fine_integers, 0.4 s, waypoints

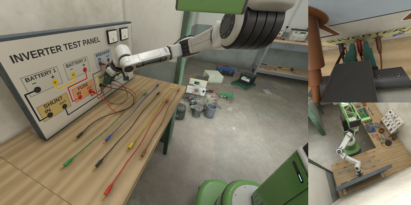R 945 -127 122, 57 0 -82, 0 -100 0, 18. Base. Camera 388 475 518, 31 -76 -57, -91 -41 5
94502,-12690,12196,-29961,-59,-9445,1840,0,0,0

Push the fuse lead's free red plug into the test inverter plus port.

93502,-12625,12516,-29962,-59,-9442,2445,-20,1,1
